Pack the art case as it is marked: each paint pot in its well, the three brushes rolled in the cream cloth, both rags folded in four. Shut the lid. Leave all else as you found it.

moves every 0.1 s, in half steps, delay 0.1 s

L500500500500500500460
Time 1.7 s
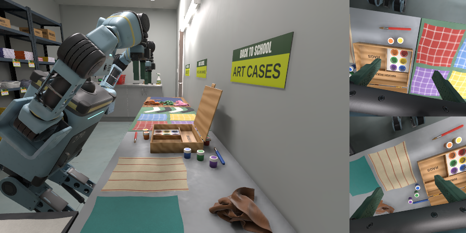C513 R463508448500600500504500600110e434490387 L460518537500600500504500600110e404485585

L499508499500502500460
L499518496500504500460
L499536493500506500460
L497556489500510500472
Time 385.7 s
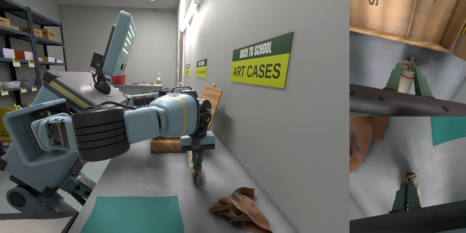C513 R520583396505599509400505493004e464529336 L519583452506600495600495507026e489538526

hold
hold
hold
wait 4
R499504501 L497504500
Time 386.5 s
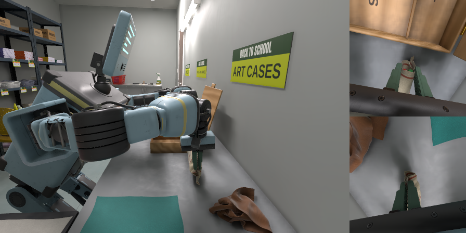C513 R520583396505599509400505493004e464529336 L519583452506600495600495507026e489538526

R496510501 L494510500
R492518500 L490518499
R487522499 L486522500
R483522500 L482522499
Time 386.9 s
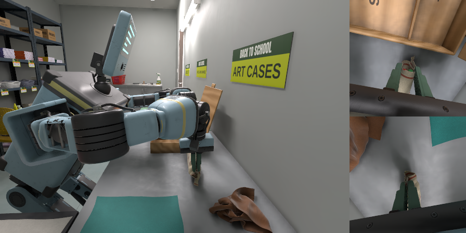C513 R519586396505600509400505493004e463530335 L517586452506600495600495507026e489539527

R480518500 L479518499
R476512499 L476512499
R472508497e486496486 L472508497
R470508499501498501500 L470508499
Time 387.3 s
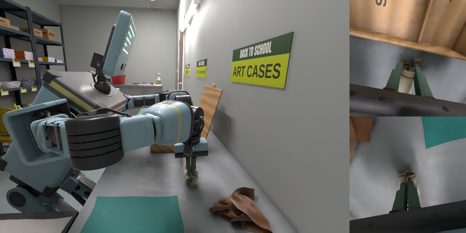C513 R514589396505599509400505493004e462532333 L512589452506600495600495507026e489541528

R470506499 L470508499
R470508499 L472508497
R470508499 L472506497
R469508498 L470508499
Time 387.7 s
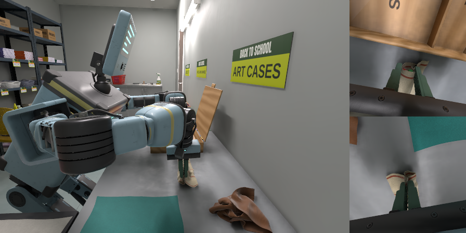C513 R507591396504599509400505493004e459532330 L506591451506600495600495507026e489542530

R472508497 L470508499
R479510499 L477510497
R484512499 L484512499
R493512499 L494512500
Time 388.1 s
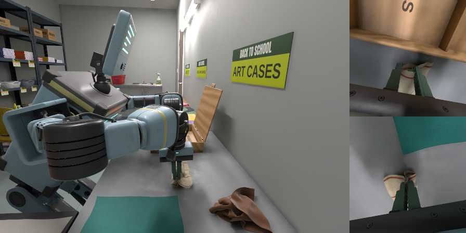C513 R502593395504599509400505493004e456533327 L500593451506600495600495507026e489543530

R500512500 L500512500501500499500e500496500
Le500492500
hold
hold
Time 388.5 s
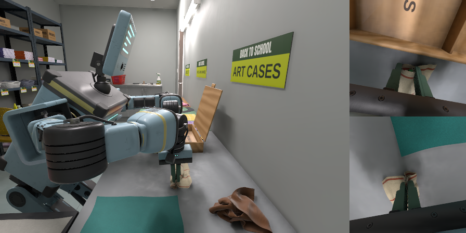C513 R501595395504599509400505493004e456534326 L500595451506600495600494507026e489543530

hold
R503500500 L503500500
L506500500
R506502500 L507502501
R508502500 L508502500
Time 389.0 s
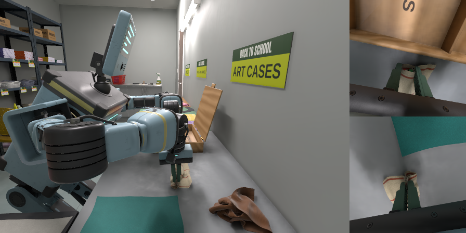C513 R502595395504599509400505493004e456534327 L500595451506600495600494507026e489543530

R510502501500502500500 L510502501
R510500501 L510500501
R510500501 L510500501
R511502500500500497500e501496501 L510502498
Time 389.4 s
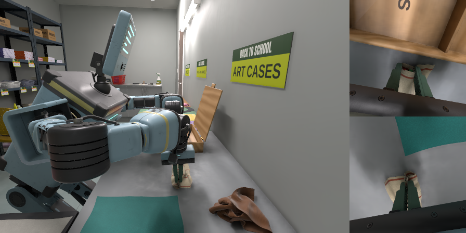C513 R504595396504599509400505494004e457535327 L502595451506600495600494507026e489543530

R510502498e501492504 L510502498
R508502500 L510502501
R508504500 L509504503
R510502501 L510504501500500500500
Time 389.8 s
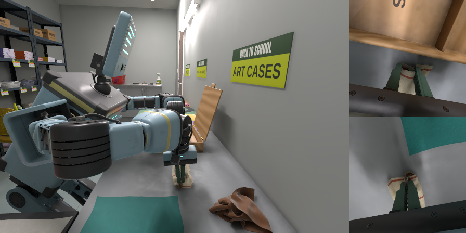C513 R506596396505599509400506494004e458534328 L505596451506600495600494507026e489544530

R507506501 L507508499
R507506499 L507508501
R500500500 L500500500500500500500
hold
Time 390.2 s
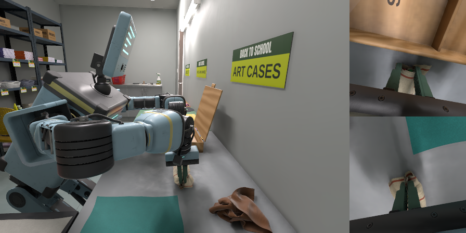C513 R508596396506599509400506494004e458534329 L506596451506600494600494507026e489545530

L497500500
hold
hold
hold
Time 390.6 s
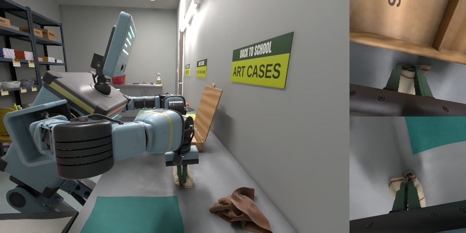C513 R507596396506599509400506494004e458534329 L506596451506600495600494507026e489545530

R500500500500500500518 L500502500501500501510
L497502500
hold
L500500500
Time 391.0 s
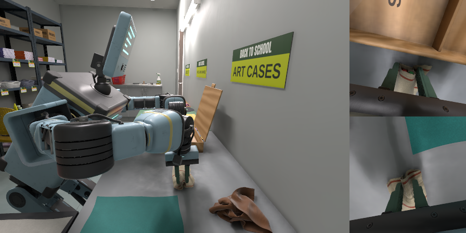C513 R507596396506599509400506494022e458534329 L506596451505600495600495507036e489545529

hold
hold
hold
R499496499 L500496500
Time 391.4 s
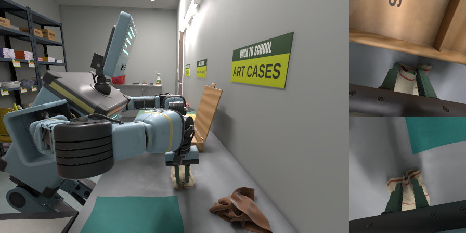C513 R507596396506599509400506494022e458534329 L506596451506600495600495507036e489545529

R499492499 L500492500
R500484500 L500484500
R501478501 L500478500
R503474500 L501474499
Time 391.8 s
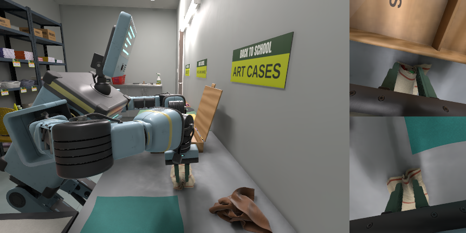C513 R507594396505599509400506494022e458533329 L506595451505600495600495507036e489544529

R503472500500500503507 L504472499501500501493
R511470503499500504500 L510470496500500503500
R518470504499500504500 L517470494499500504500
R524470504500500506500 L523470491500500506500
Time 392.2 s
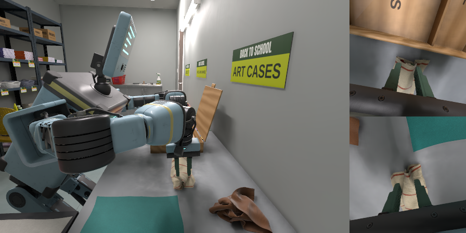C513 R508588396504600509400505494029e459531330 L507588451505600495600496507029e489541528

R527470504500500506500 L522472488500500506500
R523476503500500506500 L518478490500500506500
R514486503 L514486494
R507494501499500501500
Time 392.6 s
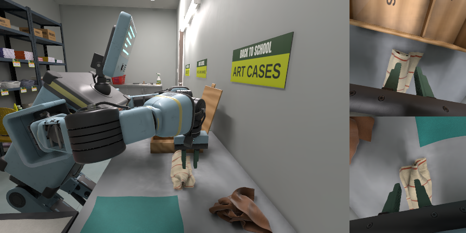C513 R514582397500600509400500493029e462529334 L512582449500600495600500507029e489539524

L503498500500500500500
hold
R500500500
hold
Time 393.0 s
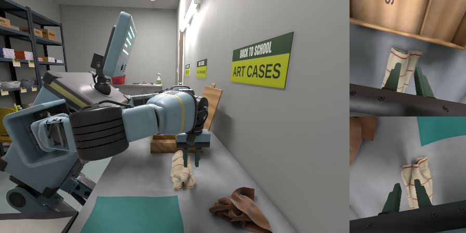C513 R514581397499600508400499493029e463529335 L513582448500600495600501507029e489538523

hold
hold
R503506500500500500494 L503506500500500500492
R504514499e500500500 L506514500
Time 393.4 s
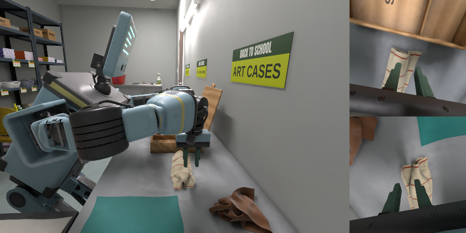C513 R514581397499600508400500493029e463529335 L512582448500600495600501506029e489538523

R506526500497500500500e504502504 L510526501
R508532500e509506508 L513534504503500500500
R510536501497500500500 L516536504e501514499
R508534500 L514534503e500508500
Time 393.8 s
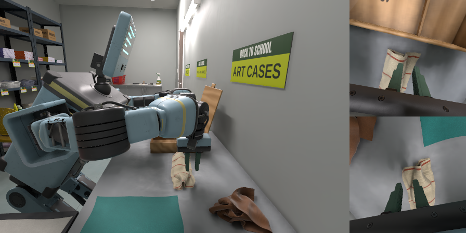C513 R516586397499600507400499494023e464529336 L514587449500600496600501506021e490541523

R506530500499500499500 L511528503e500510500
R503526500499500499500 L507524501
R501522499 L503522500
R500516500 L500518500
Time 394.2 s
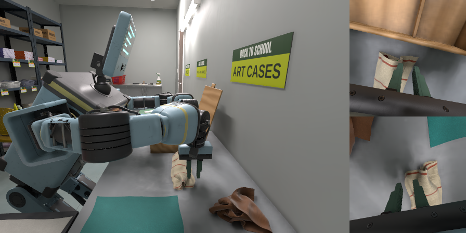C513 R517593397499600506400500494023e465531337 L517593449500600496600501506021e490543523

R500514500 L500516500
R500514500 L500514500
R500512500 L500512500
R500508500 L500508500
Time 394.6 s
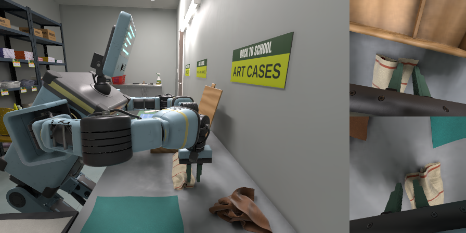C513 R517596397500600506400500494023e466533337 L517597449500600496600500506021e490546523

R500504500
hold
hold
R500502500 L500500500
R500504500 L500504500
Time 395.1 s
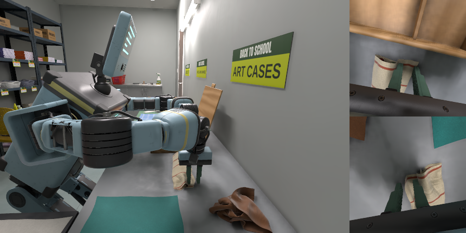C513 R517597397499600506400500494023e466534337 L517598449500600496600500506021e490546523

R500506500 L500506500
R500506500 L500506500
R500506500 L500506500
R500506500 L500506500
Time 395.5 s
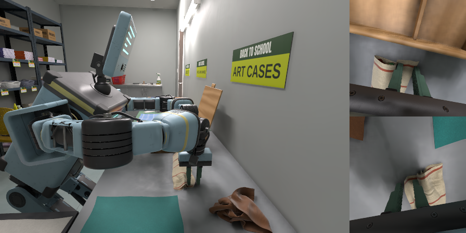C513 R517599397499600506400500494023e466534337 L517599449500600496600500506021e490547523

R500504500500500500492 L500506500500500500494
R500502500
L500506500
R501504501
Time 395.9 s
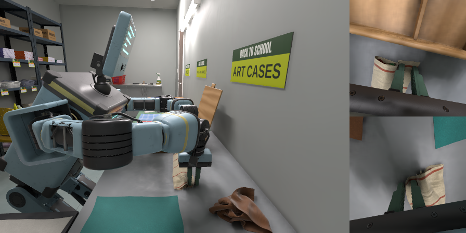C513 R517599397500600506400500494015e466535337 L517600449500600496600500506015e490547523

R501506501500500500493 L500506500501500499492
R500506500500500500492 L500506500501500499492
R500508500 L503506500500500500495
hold
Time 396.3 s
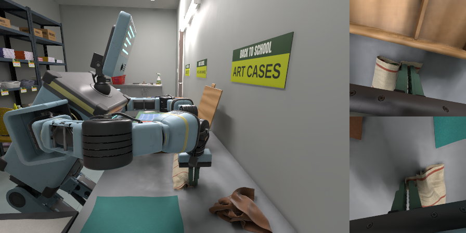C513 R517599397500600506400500494007e466535337 L517600449500600497600500506000e490547523

hold
hold
R501506499
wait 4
R500508500
hold
hold
R501506499
hold
hold
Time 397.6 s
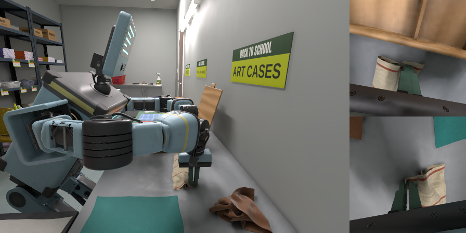C513 R517599397500600506400500494007e466535337 L517600449500600497600500506000e490547523

R500508500
hold
hold
R501506499
hold
hold
R500508500
hold
hold
R500506500
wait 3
R501508499
hold
hold
R500506500
L500508500
hold
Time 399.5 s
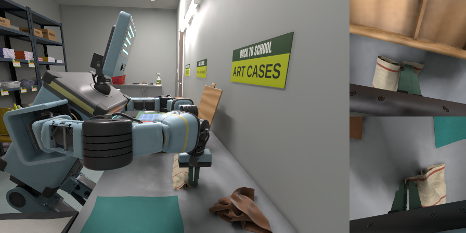C513 R517599397500600506400500494007e466535337 L517600449500600497600500506000e490547523

R500508500 L501506501
hold
hold
R501506499
